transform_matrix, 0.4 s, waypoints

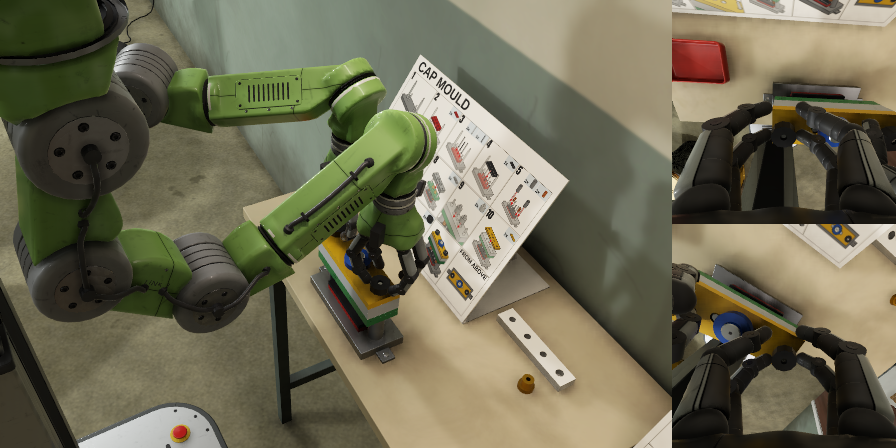R 460 -189 146, 0 0 -100, 50 -87 0, 25, tips 18 -20 146, 18 21 146, -18 22 146, -18 -23 146. L 468 -58 146, 0 0 -100, 0 -100 0, 25, tips 19 20 146, 18 -21 146, -18 -22 147, -18 23 147. Base. Camera 35 -767 920, 37 63 -68, 87 -48 2
right matrix: 0.868 0.496 -0.002 0.460 0.496 -0.868 -0.002 -0.189 -0.002 0.001 -1.000 0.146; gripper: 0.025; thumb: 0.018 -0.020 0.146; index: 0.018 0.021 0.146; middle: -0.018 0.022 0.146; ring: -0.018 -0.023 0.146
left matrix: 1.000 -0.004 0.001 0.468 -0.004 -1.000 -0.005 -0.058 0.001 0.005 -1.000 0.146; gripper: 0.025; thumb: 0.019 0.020 0.146; index: 0.018 -0.021 0.146; middle: -0.018 -0.022 0.147; ring: -0.018 0.023 0.147
base: 0.000 0.000 0.000

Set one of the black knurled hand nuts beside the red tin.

right matrix: 0.868 0.496 -0.002 0.461 0.496 -0.868 -0.002 -0.189 -0.002 0.001 -1.000 0.146; gripper: 0.014; thumb: 0.018 -0.014 0.146; index: 0.018 0.015 0.146; middle: -0.018 0.024 0.146; ring: -0.018 -0.024 0.146
left gripper: 0.013; thumb: 0.018 0.013 0.147; index: 0.018 -0.014 0.147; middle: -0.018 -0.023 0.147; ring: -0.018 0.024 0.147
